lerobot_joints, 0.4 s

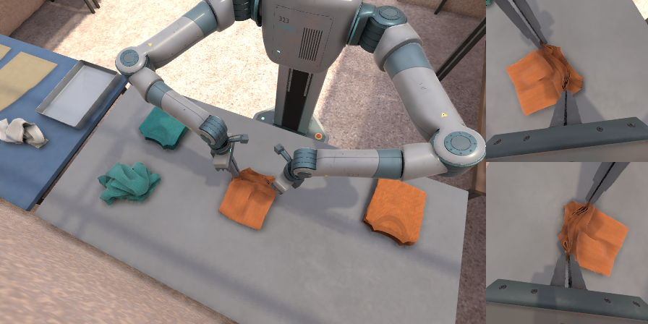R joints 85 34 -98 112 81 -67 -27, 563 -73 65, 8 24 -97, 96 26 14, 7. L joints 93 36 -108 112 87 -58 -33, 560 91 72, 5 -27 -96, -94 31 -14, 2. Torso joints 692. Base. Camera 863 145 979, -35 -21 -91, -39 92 -6
{"right_j1.pos": 85.5, "right_j2.pos": 34.1, "right_j3.pos": -98.3, "right_j4.pos": 111.8, "right_j5.pos": 80.5, "right_j6.pos": -67.0, "right_j7.pos": -27.1, "right_grip.pos": 5, "left_j1.pos": 92.9, "left_j2.pos": 36.2, "left_j3.pos": -107.6, "left_j4.pos": 112.4, "left_j5.pos": 86.8, "left_j6.pos": -58.4, "left_j7.pos": -33.1, "left_grip.pos": 2, "t1.pos": 691.8, "forward.pos": 0.0, "left.pos": 0.0, "turn_left.pos": 0.0}

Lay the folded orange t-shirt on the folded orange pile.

{"right_j1.pos": 85.2, "right_j2.pos": 33.3, "right_j3.pos": -99.7, "right_j4.pos": 113.2, "right_j5.pos": 76.5, "right_j6.pos": -67.5, "right_j7.pos": -26.2, "right_grip.pos": 6, "left_j1.pos": 92.7, "left_j2.pos": 35.3, "left_j3.pos": -109.2, "left_j4.pos": 115.0, "left_j5.pos": 80.7, "left_j6.pos": -58.7, "left_j7.pos": -30.9, "left_grip.pos": 0, "t1.pos": 691.7, "forward.pos": 0.0, "left.pos": 0.0, "turn_left.pos": 0.0}
